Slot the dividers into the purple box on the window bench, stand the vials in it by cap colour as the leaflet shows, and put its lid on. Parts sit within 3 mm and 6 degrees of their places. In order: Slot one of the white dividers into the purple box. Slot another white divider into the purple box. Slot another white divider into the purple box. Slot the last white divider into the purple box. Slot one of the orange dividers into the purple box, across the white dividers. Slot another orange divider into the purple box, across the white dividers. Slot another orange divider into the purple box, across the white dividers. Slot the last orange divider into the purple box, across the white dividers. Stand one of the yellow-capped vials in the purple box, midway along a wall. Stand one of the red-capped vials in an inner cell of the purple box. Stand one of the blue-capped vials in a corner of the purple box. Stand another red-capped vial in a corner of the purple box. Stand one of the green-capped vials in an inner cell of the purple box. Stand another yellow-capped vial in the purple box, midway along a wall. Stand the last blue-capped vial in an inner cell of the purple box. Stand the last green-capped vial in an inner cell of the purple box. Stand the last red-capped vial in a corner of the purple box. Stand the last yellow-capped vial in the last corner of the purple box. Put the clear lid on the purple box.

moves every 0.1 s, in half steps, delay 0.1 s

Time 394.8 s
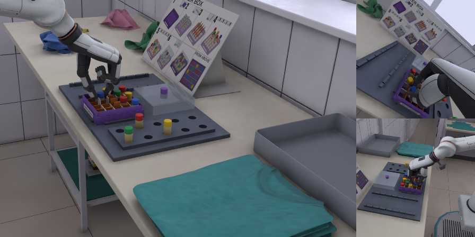C526 R452634559504600501588496547007t522545677i523585678m509562597r486558586l470557578e345556471

Rt500498500i500502500
Rt500498500i499503500
Rt500497500i499503500
Rt500499500i499504500m500500503r500500503l500500502
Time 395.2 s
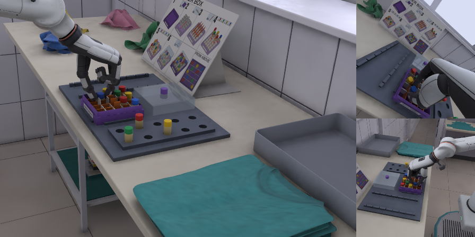C526 R452635559504600501588496547011t522543677i522587678m509562597r486558586l470557578e345556471

Rm500499505r500498504
Rm500498505r500498504l500499502
R499494497t500498500i500503500m500499504r500500503l500500502
R499476497t500493500i500508500m500500503r500500503l500500502
